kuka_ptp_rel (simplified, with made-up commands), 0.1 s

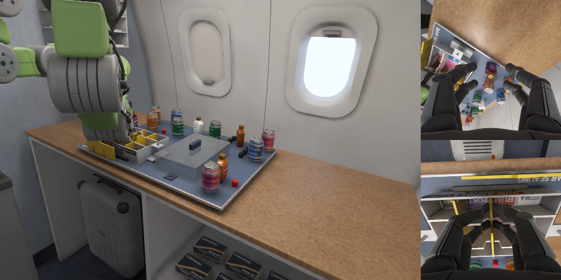R joints -47 -14 52 74 122 145 79, 351 91 76, 1 2 -100, 0 100 2, 0, tips 18 -7 145, 18 7 146, -18 8 146, -18 -6 146. L joints 23 -16 90 46 116 165 -57, 481 321 221, 10 -14 -98, 82 57 0, 49, tips 18 33 146, 18 -33 146, -18 -33 146, -18 33 146. Torso joints 750. Base. Camera -196 -629 435, 79 48 -38, 54 -84 5

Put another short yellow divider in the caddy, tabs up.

L: PTP_REL {A1 0.00, A2 0.05, A3 -0.04, A4 -0.01, A5 0.01, A6 -0.01, A7 0.01}
L: GRIP(49.8)
